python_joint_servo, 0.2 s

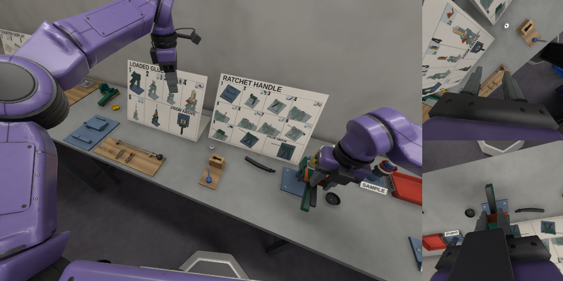R joints 142 79 51 133 68 114 31, 364 -284 176, -1 0 -100, 30 95 0, 23. L joints 126 17 57 52 88 119 -91, 614 181 312, 0 0 -100, -97 -23 0, 46. Torso joints 655. Base. Camera 127 7 607, 65 6 -76, 9 -100 0
right.servo_j([2.472, 1.371, 0.888, 2.314, 1.184, 1.982, 0.546])
right.gripper.move(0.023)
left.servo_j([2.196, 0.304, 0.998, 0.906, 1.540, 2.083, -1.584])
left.gripper.move(0.046)
torso.move(0.655)
base.move(0.000, 0.000, 0.000)

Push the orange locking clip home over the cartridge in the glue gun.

right.servo_j([2.450, 1.338, 0.885, 2.262, 1.197, 1.948, 0.534])
right.gripper.move(0.000)
left.servo_j([2.195, 0.303, 0.998, 0.904, 1.540, 2.083, -1.584])
